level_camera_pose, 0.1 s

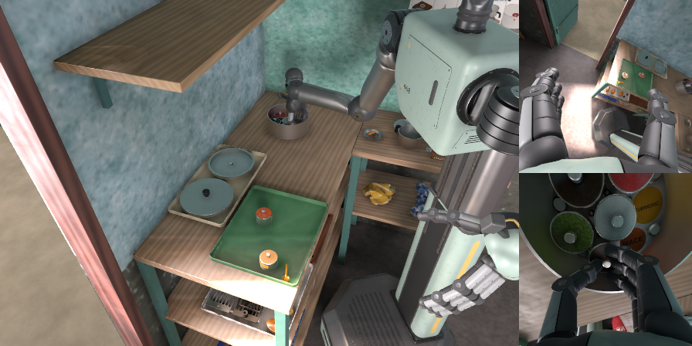R 126 964 1471, 6 99 8, 61 -10 79, 11, tips 0 -13 145, 23 8 145, 0 16 147, -23 7 145. L 248 500 371, -72 64 29, 14 -27 95, 126, tips 0 76 145, 23 -74 147, 0 -74 147, -23 -74 147. Base. Camera 1026, -3 65 76, 100 4 0
R532741618506599508561490579011t500500500i500500500m500500500r500500500 L562625343428564529514473595126t500500500i500500500m500500500r500500500 B500500500

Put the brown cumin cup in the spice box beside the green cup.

R531737618506599508561490579012i500502500m500499500r500501500
